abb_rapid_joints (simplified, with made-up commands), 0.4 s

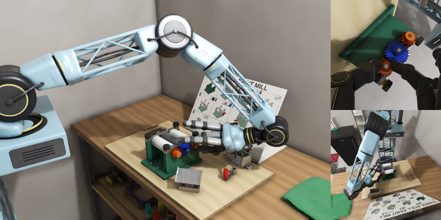R joints 3 75 -28 72 42 114 149, 625 -77 109, -68 66 -32, -56 -18 81, 15, tips 0 -19 175, 30 95 177, 0 19 178, -30 108 170. Torso joints 577. Base. Camera 84 -971 720, 39 83 -41, 89 -45 -6
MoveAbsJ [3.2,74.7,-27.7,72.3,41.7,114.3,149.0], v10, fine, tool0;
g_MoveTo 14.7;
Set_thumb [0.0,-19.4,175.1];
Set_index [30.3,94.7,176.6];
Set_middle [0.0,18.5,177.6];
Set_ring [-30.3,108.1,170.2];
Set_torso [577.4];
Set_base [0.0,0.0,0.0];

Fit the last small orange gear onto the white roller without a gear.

MoveAbsJ [3.3,74.7,-27.7,72.1,41.7,114.4,149.0], v10, fine, tool0;
g_MoveTo 16.4;
Set_thumb [0.0,-20.5,175.1];
Set_middle [0.0,19.6,177.6];
Set_ring [-30.3,108.3,170.2];
